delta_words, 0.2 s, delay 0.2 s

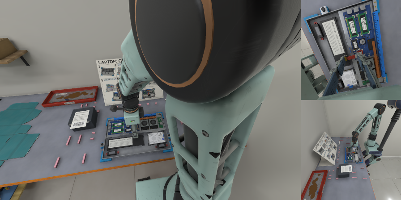R -80 536 323, 0 100 1, -14 -1 99, 45. Base. Camera 1384, 0 69 72, 100 0 0

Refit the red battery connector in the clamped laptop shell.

R down 5 tipaway 0 close 11 B500500500
